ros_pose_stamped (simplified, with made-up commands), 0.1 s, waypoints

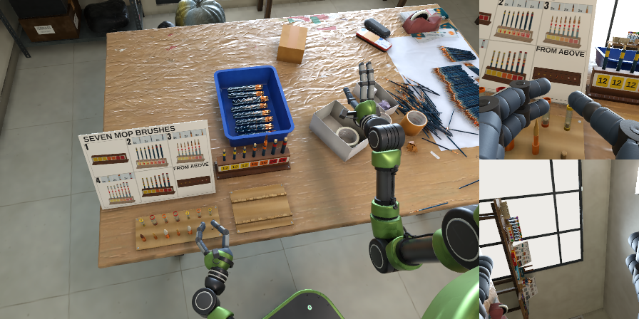R 598 -461 1160, 88 -41 26, -23 11 97, 126, tips 0 -75 146, 12 74 147, -12 74 147. L 543 137 870, 96 -28 0, -28 -96 0, 17, tips 0 18 146, 12 -17 147, -12 -16 147. Base. Camera 195 296 1912, 41 -32 -85, -57 -82 3
right_pose: {position: {x: 0.5976, y: -0.4614, z: 1.1599}, orientation: {x: 0.513, y: 0.328, z: 0.427, w: 0.669}}
right_gripper: {position: 0.1261}
right_thumb: {thumb_x: 0.0000, thumb_y: -0.0749, thumb_z: 0.1456}
right_index: {index_x: 0.0115, index_y: 0.0737, index_z: 0.1467}
right_middle: {middle_x: -0.0115, middle_y: 0.0737, middle_z: 0.1467}
left_pose: {position: {x: 0.5433, y: 0.1374, z: 0.8705}, orientation: {x: 0.701, y: -0.098, z: 0.699, w: 0.100}}
left_gripper: {position: 0.0171}
left_thumb: {thumb_x: 0.0000, thumb_y: 0.0176, thumb_z: 0.1457}
left_index: {index_x: 0.0115, index_y: -0.0168, index_z: 0.1465}
left_middle: {middle_x: -0.0115, middle_y: -0.0165, middle_z: 0.1468}
base: {forward: 0.0000, left: 0.0000, turn_left: 0.000}

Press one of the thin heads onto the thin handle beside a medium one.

right_pose: {position: {x: 0.5983, y: -0.4619, z: 1.1594}, orientation: {x: 0.513, y: 0.328, z: 0.427, w: 0.669}}
right_thumb: {thumb_x: 0.0000, thumb_y: -0.0748, thumb_z: 0.1456}
right_index: {index_x: 0.0115, index_y: 0.0736, index_z: 0.1468}
right_middle: {middle_x: -0.0115, middle_y: 0.0736, middle_z: 0.1468}
left_pose: {position: {x: 0.5391, y: 0.1605, z: 0.8450}, orientation: {x: 0.697, y: -0.119, z: 0.697, w: 0.117}}
left_gripper: {position: 0.0160}
left_thumb: {thumb_x: 0.0000, thumb_y: 0.0175, thumb_z: 0.1457}
left_index: {index_x: 0.0115, index_y: -0.0161, index_z: 0.1463}
left_middle: {middle_x: -0.0115, middle_y: -0.0165, middle_z: 0.1465}
base: {forward: 0.0006, left: -0.0007, turn_left: 0.000}
